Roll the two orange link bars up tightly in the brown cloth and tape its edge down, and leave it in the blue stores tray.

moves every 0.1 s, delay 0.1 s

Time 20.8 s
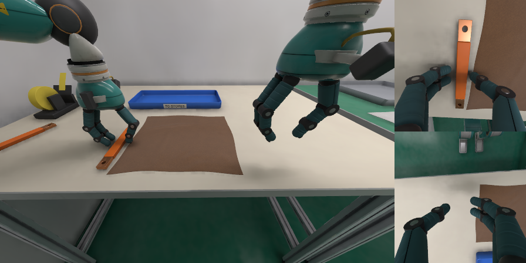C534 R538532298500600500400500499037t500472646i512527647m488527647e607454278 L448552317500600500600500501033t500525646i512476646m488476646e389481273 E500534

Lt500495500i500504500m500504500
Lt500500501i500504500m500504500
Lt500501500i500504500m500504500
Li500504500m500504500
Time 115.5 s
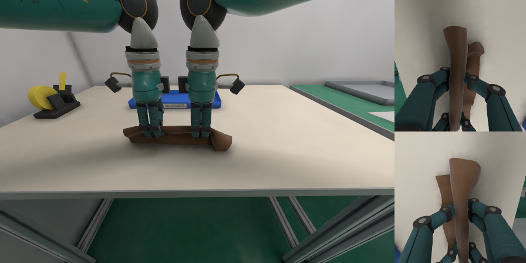C534 R502549318500600500498500400000t500488644i512504644m488505645e570471294 L475549319500600500502500600000t500509643i512493644m488492644e409486285 E500534

R500499500t500521489 L500499500
L500498500
hold
hold
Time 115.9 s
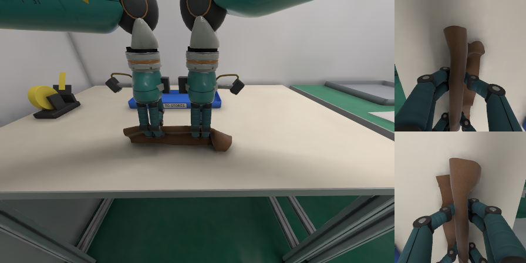C534 R502550318500600500498500400000t500488644i512505644m488505645e570471293 L475549319500600500502500600000t500508643i512493644m488492644e409486285 E500534

hold
hold
hold
hold
hold
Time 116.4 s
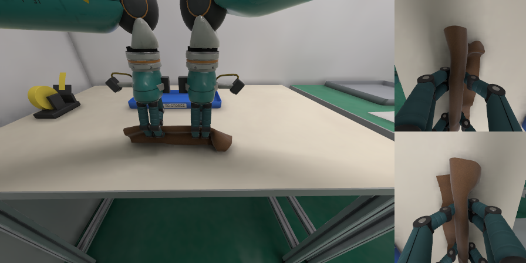C534 R502549318500600500498500400000t500488644i512505644m488505645e570471293 L475549320500600500502500600000t500508643i512493644m488492644e409486285 E500534

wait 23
R500500500t500520490i500487494m500485493 L500500500t500482490i500513494m500513495
R500501500t500510495i500497498m500496497 L500501500t500492495i500504497m500504498
R500501500t500494500i500512502m500511501 L500501499t500509501i500490501m500490502
R500501500t500486502i500521503m500520502 Lt500518502i500482502m500482502
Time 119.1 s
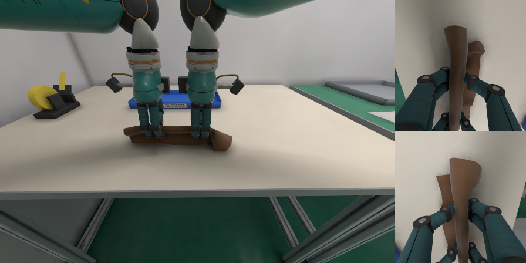C534 R502550318500600500498500400000t500488644i512505644m488506645e570471293 L475549320500600500502500600000t500508643i512493644m488492644e409486285 E500534

R500501500t500483502i500521502m500521502 L500501499t500520502i500481502m500482502
R500501500t500486502i500513501m500517501 Lt500516501i500484501m500488501
Rt500495500i500505500m500506500 Lt500506501i500494501m500495501
R501501500t500499500m500500499 Lt500500501i500499500m500499500
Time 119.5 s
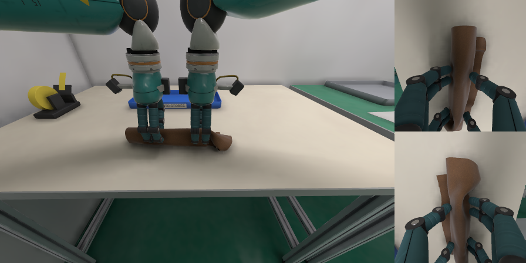C534 R502550318500600500499500400036t500473646i512525647m488526647e570472293 L475550319500600500502500600036t500528645i512474646m488475646e409486285 E500534

Rt500502500m500497500 L500501500t500499500m500501500
R500501500m500498500 Lt500492498i500507499m500507499
R500501500 L500501500t500486496i500511497m500512497
R500501500 L500501500t500488497i500509498m500510498
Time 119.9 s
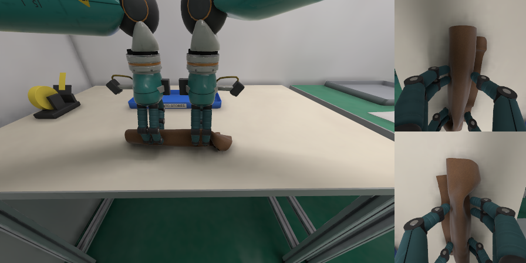C534 R502551318500600500499500400037t500472646i512526647m488526647e570472293 L475550319500600500502500600036t500527645i512474646m488475646e409486285 E500534

R500501500 L500502500t500495499
R500502500 Lt500500501i500502501m500502501
Lt500502501i500500501m500500501
Lt500502501i500499501m500499501
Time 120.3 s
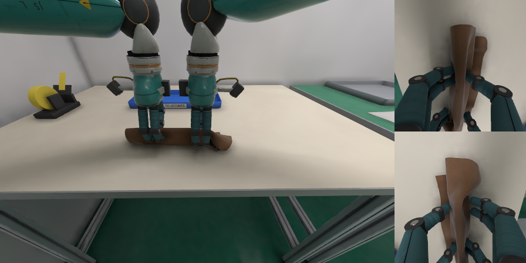C534 R502551318500600500499500400036t500473646i512526647m488526647e570472293 L475551319500600500502500600017t500517643i512482645m488484645e409487285 E500534

Lt500502501
L500500500i500499501
Lt500502501m500499501
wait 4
Rt500492500i500508500m500508500 L500500499t500503501i500497501m500497501
R500499499t500483500i500517500m500516500 Lt500512501i500488501m500487501
Rt500481500i500519500m500519500 L500500498t500522501i500477501m500476501
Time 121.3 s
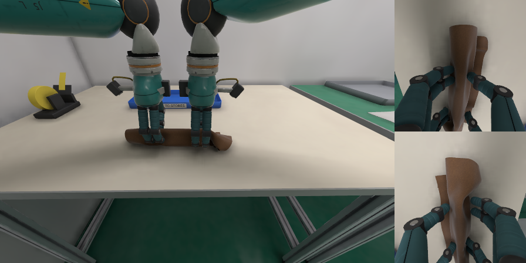C534 R502551318500600500499500400043t500469646i512529647m488530647e570472293 L475551319500600500502500600024t500522645i512480647m488481647e409487285 E500534

R500499499 L500499498t500523500i500476500m500475500
R500500499m500507500 Li500483499m500482499
R500500499 L500499499
R500500499
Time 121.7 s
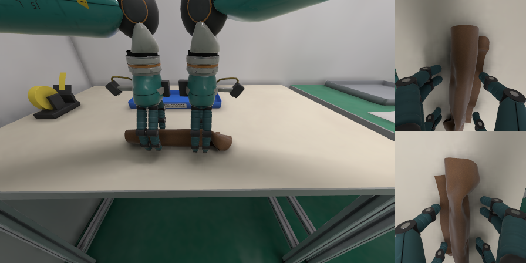C534 R502551318500600500498500400075t500453646i512546647m488546647e570472293 L475550318500600500502500600074t500546646i512455647m488455647e409487285 E500534

R500500498 L500500499
L500500498
R500499499
R500499499 L501500498
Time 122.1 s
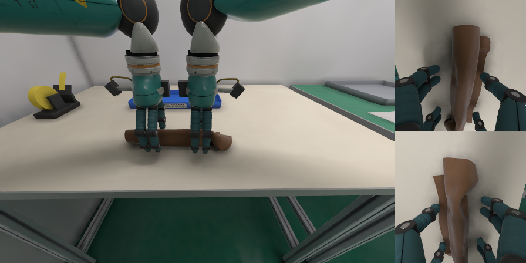C534 R502551317500600500499500400076t500453646i512546647m488546647e571472293 L475550318500600500502500600076t500547645i512454647m488454647e409487285 E500534

hold
R500500499 L500500498
L500499498
R500500499
